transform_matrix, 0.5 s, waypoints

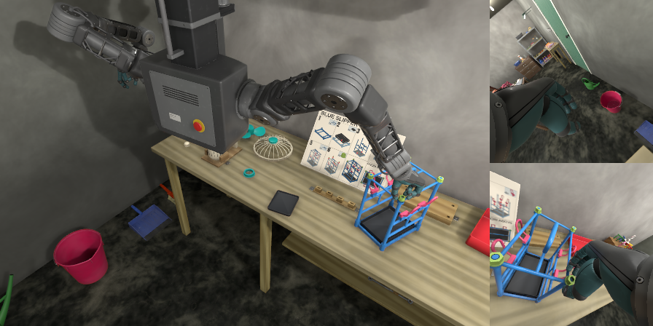R 187 -686 296, -1 1 -100, 73 -68 -1, 29, tips 15 25 124, 24 69 125, 6 69 125, -10 40 66. L 113 522 453, -1 1 -100, 95 -30 -1, 26, tips 15 -26 124, 24 -68 126, 6 -67 125, -10 -40 66. Base. Camera -733 -682 1078, 64 44 -63, 55 -84 -3
right matrix: 0.682 0.731 -0.009 0.187 0.731 -0.682 0.009 -0.686 0.000 -0.012 -1.000 0.296; gripper: 0.029; thumb: 0.015 0.025 0.124; index: 0.024 0.069 0.125; middle: 0.006 0.069 0.125; ring: -0.010 0.040 0.066
left matrix: 0.299 0.954 -0.006 0.113 0.954 -0.299 0.010 0.522 0.008 -0.008 -1.000 0.453; gripper: 0.026; thumb: 0.015 -0.026 0.124; index: 0.024 -0.068 0.126; middle: 0.006 -0.067 0.125; ring: -0.010 -0.040 0.066
base: 0.000 0.000 0.000

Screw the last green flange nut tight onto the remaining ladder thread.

right matrix: 0.262 0.965 -0.002 0.187 0.965 -0.262 0.011 -0.688 0.010 -0.005 -1.000 0.296; middle: 0.006 0.068 0.125
left matrix: 0.299 0.954 -0.006 0.113 0.954 -0.299 0.010 0.523 0.008 -0.008 -1.000 0.453; gripper: 0.027; thumb: 0.015 -0.025 0.124; middle: 0.006 -0.068 0.125; ring: -0.010 -0.041 0.065
